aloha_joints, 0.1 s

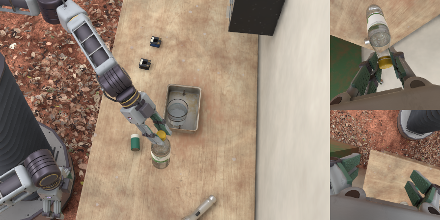R joints 90 71 -79 109 -87 101 -142, 521 -363 239, 0 0 -100, 0 100 0, 112. L joints 94 1 -84 54 -110 59 -150, 794 -148 291, 59 -32 -74, 48 88 1, 30. Torso joints 398. Camera 871 -737 1528, -5 48 -88, 99 12 1
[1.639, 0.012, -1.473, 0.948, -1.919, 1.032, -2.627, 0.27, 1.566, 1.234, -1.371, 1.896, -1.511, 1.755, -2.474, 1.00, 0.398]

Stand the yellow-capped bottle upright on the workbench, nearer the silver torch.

[1.597, -0.046, -1.500, 0.916, -1.942, 0.974, -2.628, 0.22, 1.567, 1.233, -1.371, 1.897, -1.511, 1.756, -2.472, 1.00, 0.398]
